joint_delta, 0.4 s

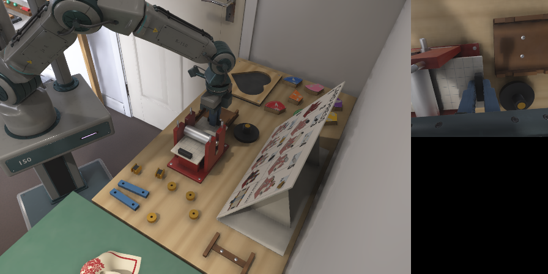R joints -36 43 28 85 -23 58 46, 402 470 92, 0 -1 -100, -40 92 -1, 11. Torso joints 471. Base. Camera 963 10 753, -56 42 -71, 58 82 3

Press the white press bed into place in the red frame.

R505498499505500499497489
